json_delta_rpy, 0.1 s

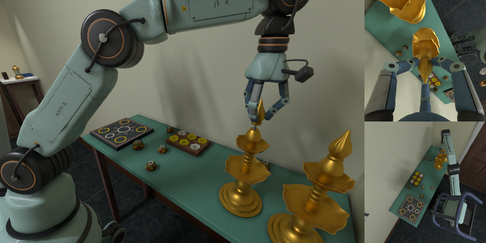R 349 -432 318, -1 -1 -100, -43 91 -1, 27, tips 0 -22 146, 18 11 146, -18 11 146. Base. Camera -84 -514 489, 72 55 -44, 61 -80 0

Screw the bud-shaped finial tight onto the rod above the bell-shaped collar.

{"arm": {"position": {"x": -0.3, "y": -0.1, "z": -2.9}, "grip": 0.09}}
